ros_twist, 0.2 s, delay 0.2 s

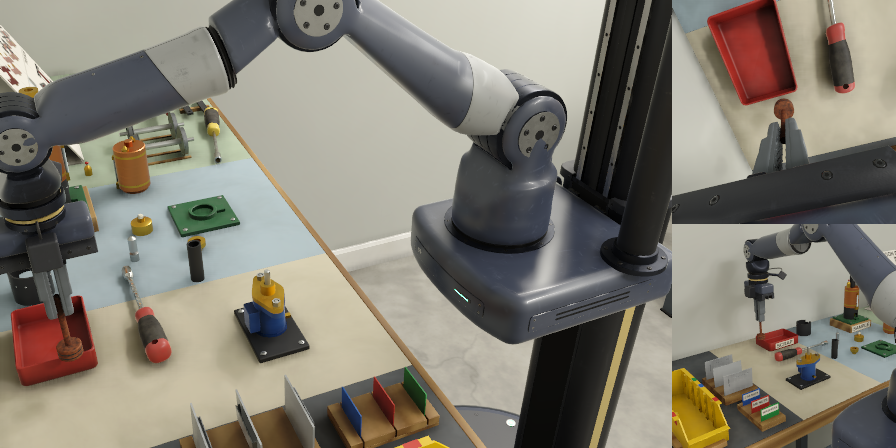R 690 -5 984, -1 0 -100, -100 -1 1, 7. Base. Camera 667 758 1519, -35 -78 -52, -91 40 0

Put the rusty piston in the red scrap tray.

twist: {linear: {x: 0.034, y: -0.159, z: -0.035}, angular: {x: 0.00, y: 0.00, z: 0.00}}
gripper: {position: 0.000}
cmd_vel: {linear: {x: 0.000, y: 0.000}, angular: {z: 0.00}}
